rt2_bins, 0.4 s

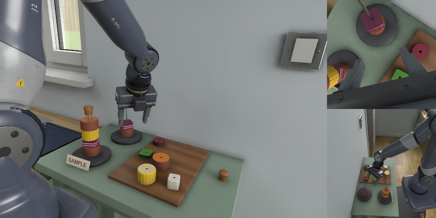R 434 -54 104, 30 23 -93, 63 -78 0, 68. Camera -116 -294 347, 92 24 -32, 26 -96 5

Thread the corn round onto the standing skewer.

0 82 97 128 125 135 72 98
